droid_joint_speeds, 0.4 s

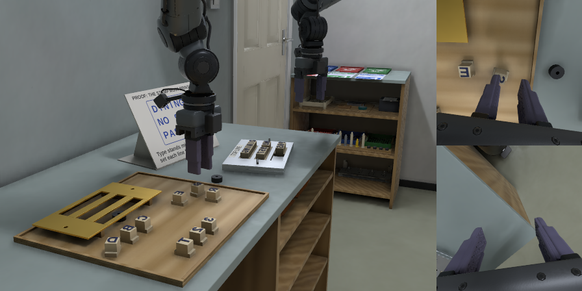R joints 33 70 -72 127 -69 -35 -7, 249 -309 113, 0 0 -100, -59 -81 0, 74. L joints 75 57 -123 112 -48 -23 -51, 320 309 66, 0 0 -100, -16 -99 0, 29. Torso joints 578. Base. Camera -116 1145 382, 41 -87 -28, -91 -42 -1

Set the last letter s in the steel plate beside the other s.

[0.00, -0.01, 0.00, 0.00, 0.00, 0.00, 0.00, 0.21, -0.07, 0.00, 0.00, -0.14, 0.09, 0.06, -0.30, 0.69, 0.001, 0.000, 0.000, 0.000]
